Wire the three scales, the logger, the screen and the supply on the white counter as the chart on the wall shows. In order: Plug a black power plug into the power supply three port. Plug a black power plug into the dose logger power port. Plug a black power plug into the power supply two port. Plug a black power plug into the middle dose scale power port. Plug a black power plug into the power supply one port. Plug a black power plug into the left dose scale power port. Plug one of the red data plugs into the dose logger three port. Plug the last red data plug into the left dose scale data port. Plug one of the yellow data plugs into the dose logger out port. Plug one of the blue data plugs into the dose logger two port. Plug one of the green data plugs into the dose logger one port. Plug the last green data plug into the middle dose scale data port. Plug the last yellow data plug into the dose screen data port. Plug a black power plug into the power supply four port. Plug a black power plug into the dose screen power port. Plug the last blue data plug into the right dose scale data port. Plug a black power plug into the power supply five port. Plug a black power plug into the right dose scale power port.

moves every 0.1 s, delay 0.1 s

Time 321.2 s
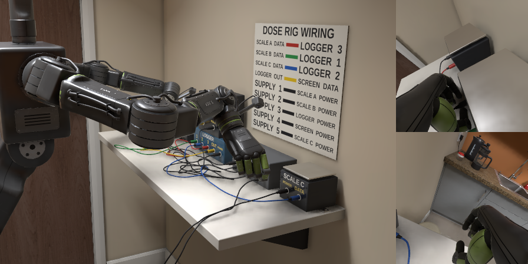C514 R538598508520598502541493409012t517527606i517566607m507543574r490540566l479539560e478552464 L472621702521598505549493413010t517471606i518435608m506456574r490460566l478461560e400554667

hold
hold
R498498500
hold
hold
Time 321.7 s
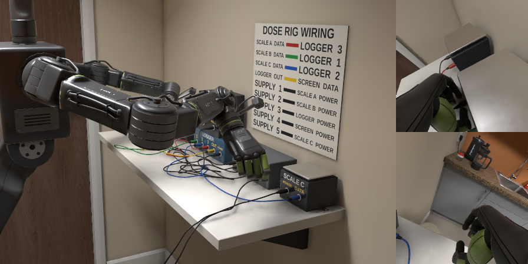C514 R538598508521598501541493409012t517527606i517566607m507543574r490540566l479539560e478553464 L472621702521598505549493413010t517471606i518435608m506456574r490460566l478461560e400554668

L499501501500501500500t501495500i501505500
L498502503500502500500
Lt500496500i500505500
Lt500499500i500505500
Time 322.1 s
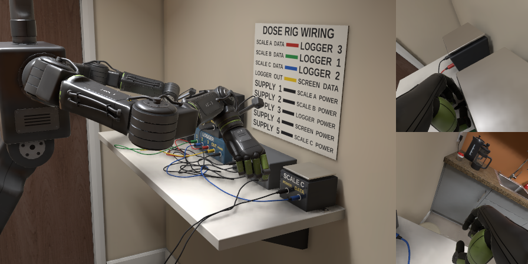C514 R538598508521598502541493409012t517527606i517566607m507543574r490540566l479539560e478553464 L472622703521598504548493412004t518467606i518439608m506456574r490460566l478461560e400555668

Lt500503500i500505500
Li501505500
Li501505500
Lt500500499i500501499
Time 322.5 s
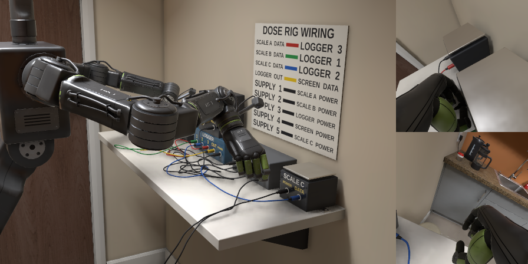C514 R538598507521598501541493409012t517527606i517566607m507543574r490540566l479539560e478553464 L472622703521598504548494412004t518469606i519444608m506456574r490460566l478461560e400555668

Lt501489496i502509494m500500499r500500499l501500499
Lt502480490i503516487m500500497r500500497l501500497
Lt503475485i505521482
Li504522482m500500497r500500497
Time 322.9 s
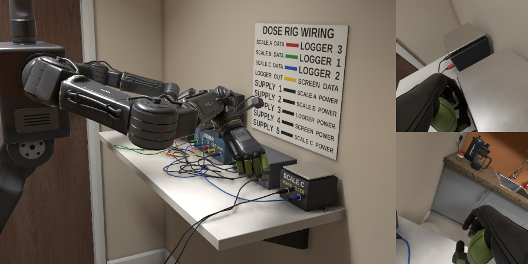C514 R538598508521598501541493409012t517527606i517566607m507543574r490540566l479539560e478553464 L472622703521598504548493412001t518466606i520445608m506456572r490460564l479461558e400555668

L500499500t503475484i505524481m500500497r500500497l501500498
L501500500m500500497l501500498
Lm500500497r500500497l500500498
Lt504476483i506524480m500500497r500500497l500500498
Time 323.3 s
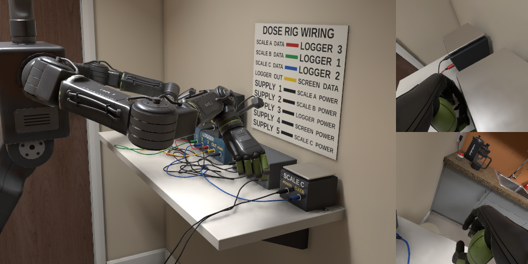C514 R538598507521598502541493409012t517527606i517566607m507543574r490540566l479539560e478553464 L472622703521598504548494412000t518465607i519445608m506456569r490460561l479461555e400555668

hold
Lm500500497r500499497l500499498
L501500500499499499500
L503499501499496500500
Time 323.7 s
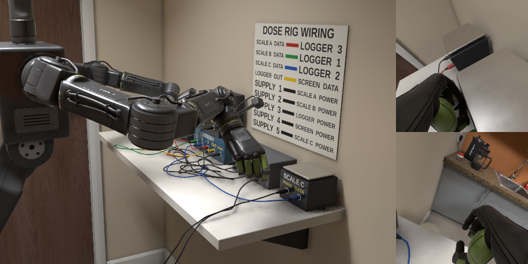C514 R538598507521598502541493409012t517527606i517566607m507543574r490540566l479539560e478553464 L472622703521598504548494412000t518465607i519445609m507456565r490459558l479460553e400555668

L505499501500493500500m500499498r500499499l500499499
L507498502500492500500
L508498503500492500500
L509498503500492500500t505477484r499499499l500499499
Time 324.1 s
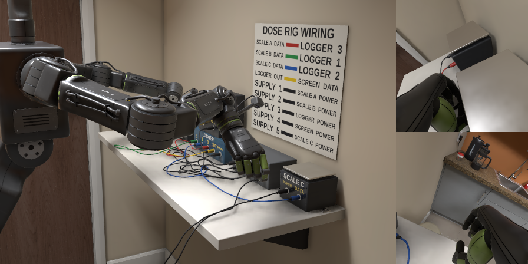C514 R537598507521598502541493409012t517527606i517566607m507543574r490540566l479539560e478553464 L473622703520598505556493418000t516464606i519445609m507455563r490458557l478459552e404555665

L509498503500494499500
hold
L507499502500502499500
L503499502500507499500
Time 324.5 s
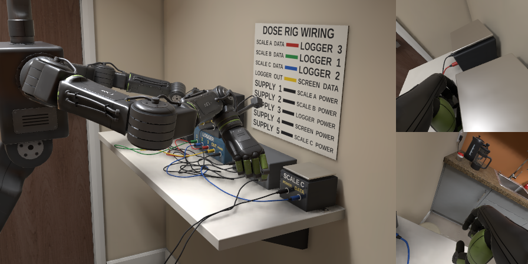C514 R537598507521598502541493409012t517527606i517566607m507543574r490540566l479539560e478553464 L473622703519598507562494422000t513464606i518445609m507455563r490458556l478458551e408556661

L502499501500508499500
L502499501500505499500
hold
hold
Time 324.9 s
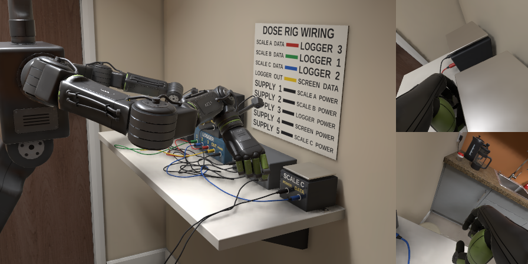C514 R538598508521598502541493409012t517527606i517566607m507543574r490540566l479539560e478553464 L473622703520598505555493417000t514464606i519445609m507455563r490458556l478458551e404555665

L500498498t506481487i505521484r500499500
L497498497t502492496i502509495
L497498497t499501500i500499500r500501500
Lt499503500i500497500r500501500
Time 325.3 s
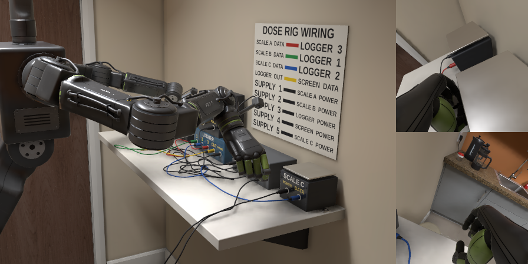C514 R538598508521598501540493409012t517527606i517566607m507543574r490540566l479539560e478553464 L473621703521598505555493417000t515464606i519445609m507455563r490457556l478458551e403555666

L498499498t499505501i499496500
L496498498t500512501i498488498m500501505r500501502l500501501
L488489494t502507501i498488498m500502507r500501506l501502505
L478480490t503503499i499492498m500501508r500500505l500502504
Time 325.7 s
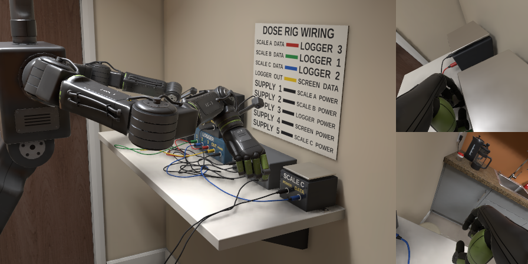C514 R538598507521598502540493409012t517527606i517566607m507543574r490540566l479539560e478552464 L472621702520598505555493417012t514473607i518436609m507456565r490459557l478459551e402555666

L464474484i500499499m500500506r500501504l501502506e467486522
L454472478i500502500m500500504r500500502e459484523
L451469477i500502500m500500503r500500502l501500504e457485520
L454467478r500500502l501500502e461486515
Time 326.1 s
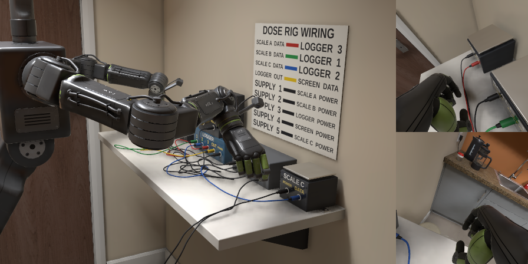C514 R538598508521598502541493409012t517527606i517566607m507543574r490540566l479539560e478552464 L456610694521598506555493416014t517473606i517432607m507457573r490459562l479461558e387550675

L463470482i500501500r500500502
L473477487r500500502l500500501
L486488493r500500502
hold
